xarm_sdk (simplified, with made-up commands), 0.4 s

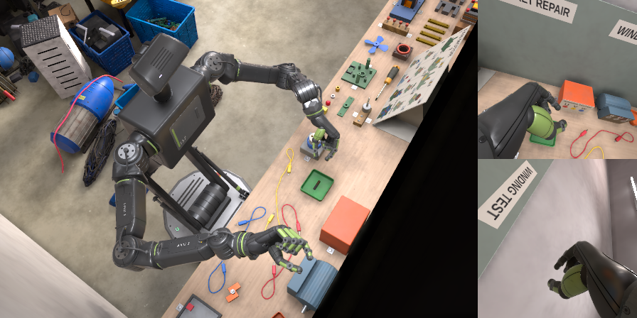R 693 -262 525, 92 -27 29, 18 94 29, 11, tips 15 28 124, 15 65 125, 6 44 74, -10 41 66, -21 39 59. L 542 150 254, 14 -71 -69, -90 -39 22, 11, tips 15 -28 124, 15 -65 125, 6 -43 74, -10 -40 66, -21 -39 59. Base. Camera 794 -501 1492, -34 35 -87, 83 55 -10
right.set_servo_cartesian([693.0, -261.8, 524.6, 45.2, 65.9, 31.5])
right.set_gripper_position(102)
right.move_thumb(14.7, 27.9, 124.5)
right.move_index(15.0, 64.9, 125.2)
right.move_middle(6.2, 43.9, 74.1)
right.move_ring(-9.8, 40.5, 66.1)
right.move_little(-21.3, 39.1, 59.5)
left.set_servo_cartesian([541.8, 149.8, 253.7, 162.3, -44.0, -54.2])
left.set_gripper_position(98)
left.move_thumb(14.7, -28.4, 124.3)
left.move_index(15.5, -65.4, 125.3)
left.move_middle(6.3, -43.5, 74.3)
left.move_ring(-9.8, -40.0, 66.1)
left.move_little(-21.5, -39.1, 59.2)
base.move(0.0, 0.0, 0.0)

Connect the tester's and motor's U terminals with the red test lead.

right.set_servo_cartesian([729.3, -306.7, 426.0, 110.6, 61.7, 86.8])
right.move_thumb(14.8, 27.8, 124.0)
right.move_index(14.6, 65.4, 125.3)
right.move_middle(6.1, 43.8, 73.3)
right.move_ring(-9.9, 40.5, 66.1)
right.move_little(-21.0, 39.1, 59.5)
left.set_servo_cartesian([547.2, 119.3, 208.0, 159.9, -38.9, -50.3])
left.set_gripper_position(97)
left.move_thumb(14.7, -28.7, 124.3)
left.move_index(14.6, -65.8, 124.9)
left.move_middle(6.2, -43.4, 74.2)
left.move_ring(-9.9, -40.1, 66.6)
left.move_little(-21.2, -39.1, 59.3)
base.move(0.0, -0.2, 0.0)
